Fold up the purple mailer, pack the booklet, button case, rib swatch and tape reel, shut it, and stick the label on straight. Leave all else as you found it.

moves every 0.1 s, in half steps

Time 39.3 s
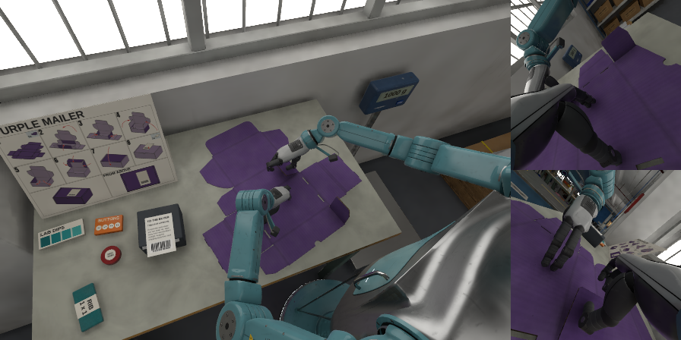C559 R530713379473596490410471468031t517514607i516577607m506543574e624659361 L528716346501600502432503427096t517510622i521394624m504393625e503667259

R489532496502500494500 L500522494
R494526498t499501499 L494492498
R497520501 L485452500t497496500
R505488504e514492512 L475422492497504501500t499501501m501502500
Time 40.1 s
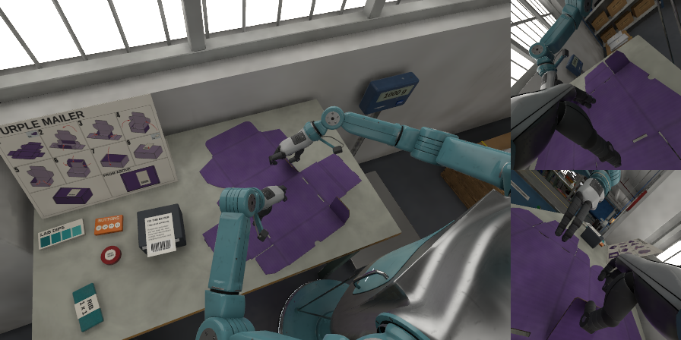C559 R534701381477597492409475467029t515516607i516577607m506543574e631654367 L520698335504600504427505432096t515511623i521394624m504394626e494662249

R556448467507490477500 L468476408506514491500
R562464447510488470500 L468476408506514491500
R562472443513486468500 L470476408506514491500
R542484459509490478500 L479484438502510494500
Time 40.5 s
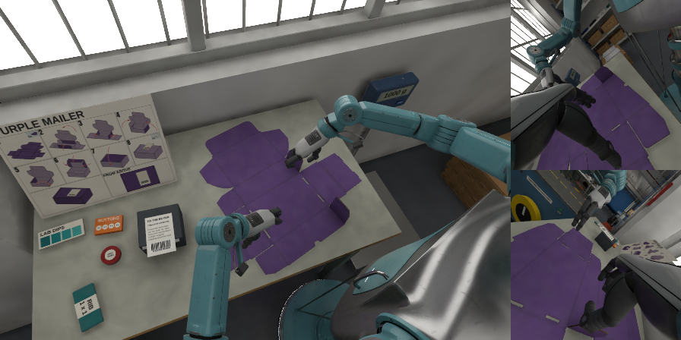C559 R547692372496600499409496458029t515516607i516577607m506543574e640648373 L514692316510599508421513441096t515512623i521394624m504394625e489657230

R517496485 L491496475
L499502497499502497500
L500502500
L501500498500500500500
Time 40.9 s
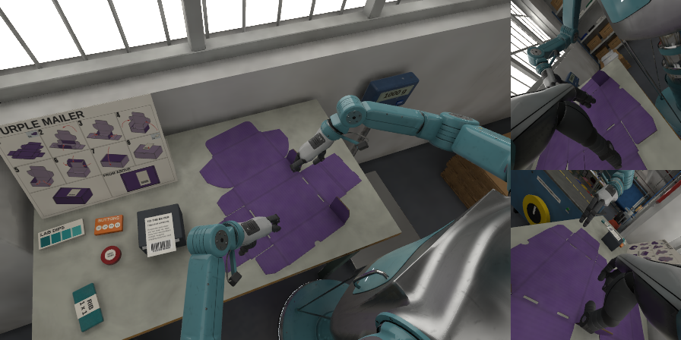C559 R550692370500600500410500457029t515516607i516577607m506543574e641647373 L513692313512599508419514442096t515512623i521394624m504394625e488655227

hold
R500500500
hold
R501500498
R501498498
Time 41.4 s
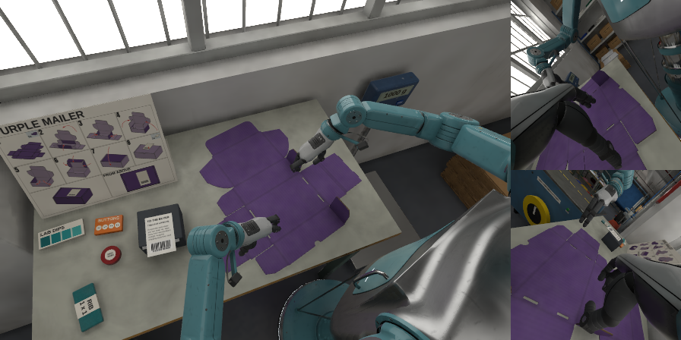C559 R550691370500600500410500457029t515516607i516577607m506543574e641647373 L513692312511599508420514442096t515512623i521394624m504394625e488655227

hold
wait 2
Ri500501501
Rt502497506i500505508m500500508
Rt502489514i501515516m499506527
